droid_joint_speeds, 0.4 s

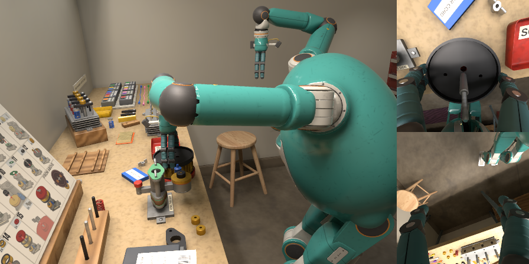R joints 103 135 -53 132 128 -101 -60, 248 -401 1081, 0 0 -100, 0 100 0, 126, tips 0 -75 146, 12 74 147, -12 74 147. L joints 112 63 -81 106 -79 83 -14, 484 138 923, -1 -3 -100, 16 -99 3, 126, tips 0 74 145, 12 -70 147, -12 -71 147. Torso joints 416. Base. Camera 125 1020 1374, 27 -89 -37, -96 -26 -6

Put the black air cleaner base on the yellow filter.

[0.00, 0.00, 0.00, 0.00, 0.00, 0.00, 0.00, 0.00, 0.000, 0.000, 0.000, 0.000, 0.000, 0.000, 0.000, 0.000, 0.000, 0.00, 0.00, 0.00, 0.00, 0.00, 0.00, 0.00, 0.00, 0.000, 0.059, -0.015, 0.000, -0.053, -0.010, 0.000, -0.048, -0.010, 0.000, 0.000, 0.000, 0.000]
